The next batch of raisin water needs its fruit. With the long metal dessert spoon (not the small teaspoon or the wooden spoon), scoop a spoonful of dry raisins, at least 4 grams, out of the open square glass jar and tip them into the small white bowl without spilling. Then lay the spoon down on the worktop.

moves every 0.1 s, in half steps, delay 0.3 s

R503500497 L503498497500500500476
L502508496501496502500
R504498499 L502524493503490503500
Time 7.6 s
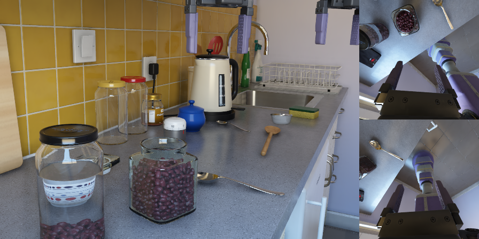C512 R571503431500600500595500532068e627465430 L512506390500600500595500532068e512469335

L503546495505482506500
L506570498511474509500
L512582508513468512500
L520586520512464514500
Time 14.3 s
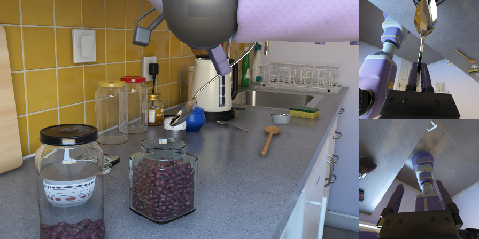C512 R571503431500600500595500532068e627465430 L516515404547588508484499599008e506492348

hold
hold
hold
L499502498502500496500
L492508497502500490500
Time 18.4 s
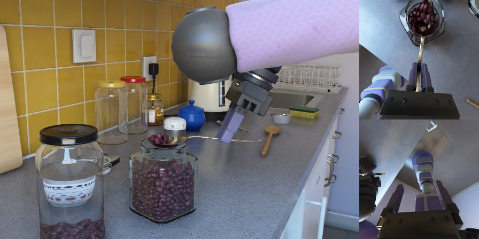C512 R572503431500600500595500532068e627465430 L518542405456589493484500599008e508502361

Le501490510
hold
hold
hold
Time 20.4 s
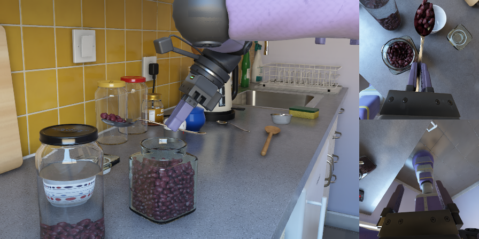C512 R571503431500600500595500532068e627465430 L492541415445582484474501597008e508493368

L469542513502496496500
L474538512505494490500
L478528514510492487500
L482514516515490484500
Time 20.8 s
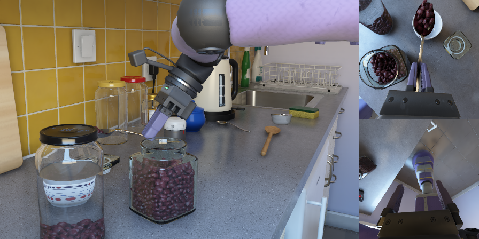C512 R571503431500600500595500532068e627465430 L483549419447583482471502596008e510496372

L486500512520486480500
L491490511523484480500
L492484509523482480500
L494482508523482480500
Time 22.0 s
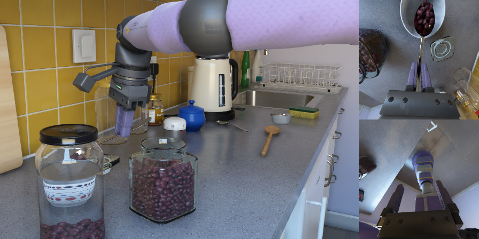C512 R571503431500600500595500532068e627465430 L471545426488597519432478570008e509496371

L489484496529482488500
L492484494529482491500
L494484490530480492500
L495486485530480492500
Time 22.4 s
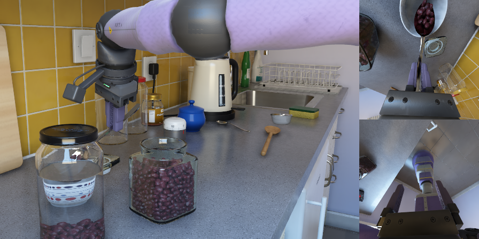C512 R571503431500600500595500532068e627465430 L468543426492593537422471556008e507496364

L494488484530480495500
L494488484531480497500
L494488484531480497500
L495488485530482495500
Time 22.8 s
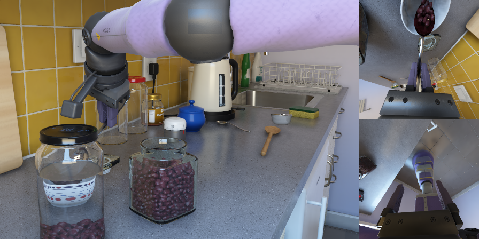C512 R571503431500600500595500532068e627465430 L466540424490582556413465535008e506496353

L497488487529484496500
L497490490521486497500
L498492491511490498500
L500496494506496500500
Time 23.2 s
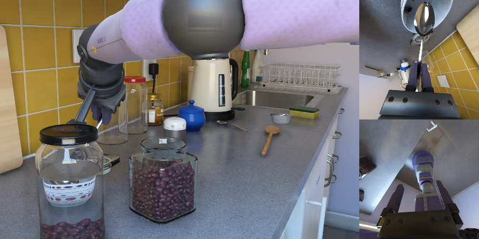C512 R571503431500600500595500532068e628465430 L464538421483567572408463513008e506494343

hold
hold
L506496498
hold
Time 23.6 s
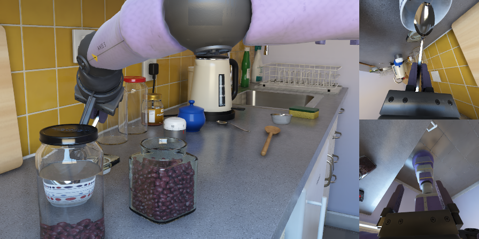C512 R571503431500600500595500532068e627465430 L463537420480563575408463507008e507494341

hold
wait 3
L507498499
hold
hold
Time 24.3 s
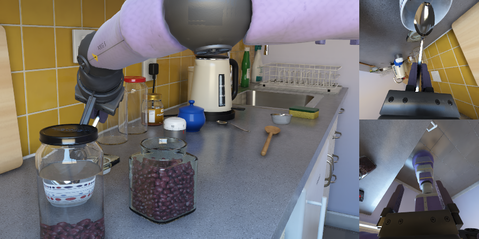C512 R571503431500600500595500532068e627465430 L463537420480563575408463507008e507493341

L504496499
hold
L506496500497502500500
L507492502494504500500
L507484505487510500500
L508478509479516503500
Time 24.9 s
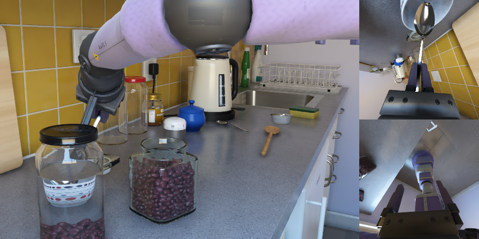C512 R571503431500600500595500532068e627465430 L463537420481564575408463508008e506494341

L513474512473518505500
L519472513470520505500
L526472512468522509500
L538472510468526517500
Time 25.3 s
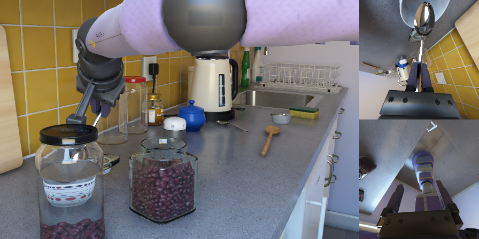C512 R571503431500600500595500532068e627465430 L464534422486572568409464521008e506494347

L546474508467530520500
L551476507467532523500e502488533
L551486507467532523500e503490534
L551502507467532523500e505496533
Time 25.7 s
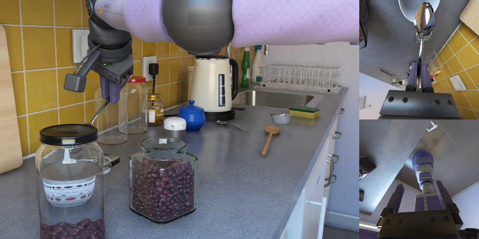C512 R571503431500600500595500532068e628465430 L470528425489586550419463546008e506493355

R503500497 L552522508468532525500
L549540508467532526500
L549550508466532524500
L549554508467532523500
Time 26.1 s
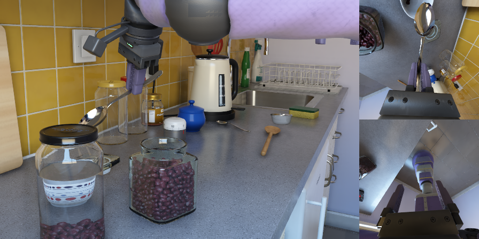C512 R571503431500600500595500532068e627465430 L482528428480594527444466576008e506492360

L551562507467532523500
L550568509468532525500
L546572508470528523500
L541574507473526521500
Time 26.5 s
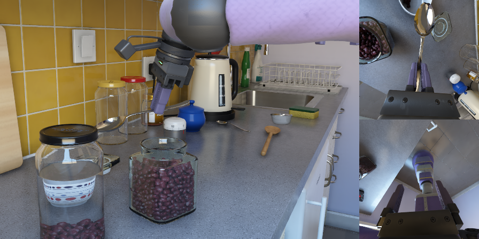C512 R571503431500600500595500532068e627465430 L491539430469594511468478592008e509496369

L531570505481520514500e527526543
L520560501488512508500
L510548499
L506538498
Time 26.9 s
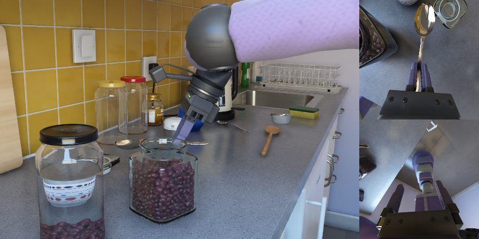C512 R572503431500600500595500532068e627465430 L500556432454589499490497599008e514503379

L503528497
L503522497
L503516497
L503510497
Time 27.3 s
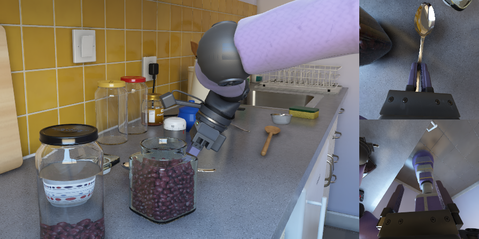C512 R571503431500600500595500532068e627465430 L501568432452588497494500600008e516507381

L503504497
hold
hold
hold
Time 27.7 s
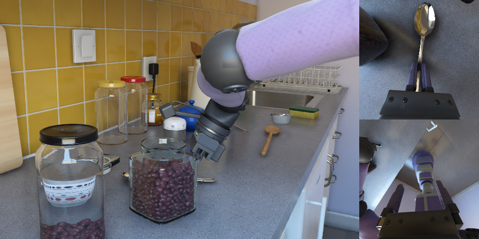C512 R571503431500600500595500532068e627465430 L501571432452588497494500600008e517508381

hold
hold
L502498496
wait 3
L503498497498500501518
hold
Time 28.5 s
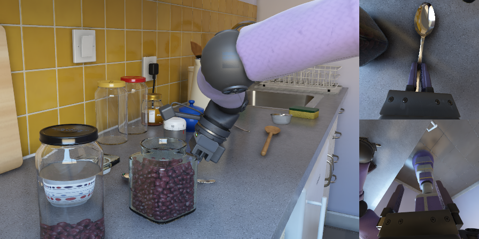C512 R571503431500600500595500532068e627465430 L501571432452588497494500600008e517508381

hold
hold
hold
hold
L503492497500500500540
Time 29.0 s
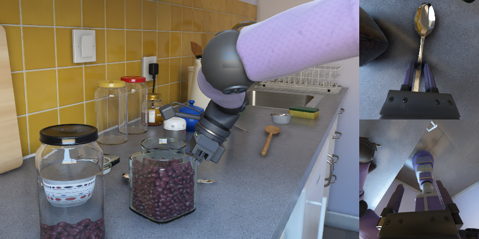C512 R571503431500600500595500532068e627465430 L501571432452588497494500600026e517509381

L503486497500500500540
L503474497500500500527
L503458497
L503442497
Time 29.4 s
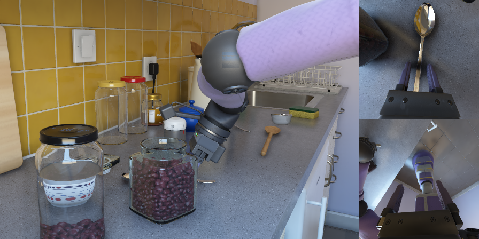C512 R571503431500600500595500532068e627465430 L501570432452588497494500600047e517508381

L503432497
L503426497
L503424497
L503434497e495468504
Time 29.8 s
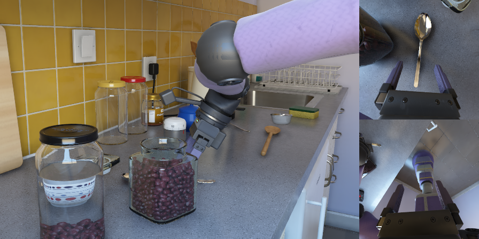C512 R571503431500600500595500532068e627465430 L501558432452588497494500600067e514503379

L502454499
L502474499
hold
hold
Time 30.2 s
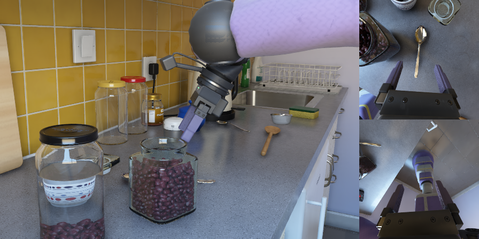C512 R571503431500600500595500532068e627465430 L501544432452588497494500600067e512497378

L503498497
hold
hold
hold
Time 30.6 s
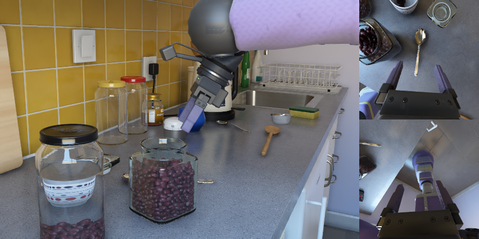C512 R571503431500600500595500532068e627465430 L501543432452588497494501600067e512496378

hold
hold
hold
hold
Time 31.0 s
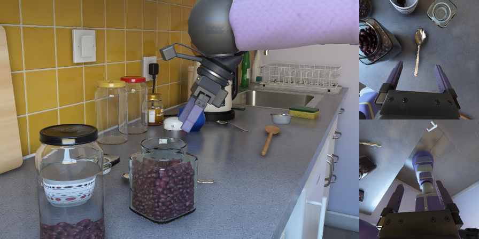C512 R571503431500600500595500532068e627465430 L501543432452588497494501600067e512496378

hold
hold
hold
hold
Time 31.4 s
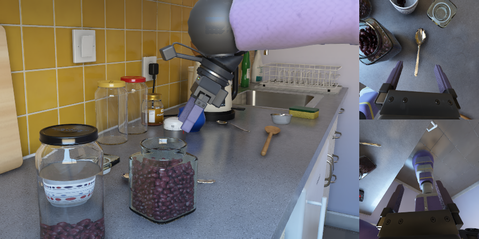C512 R571503431500600500595500532068e627465430 L501543432452588497494501600067e512496378

done
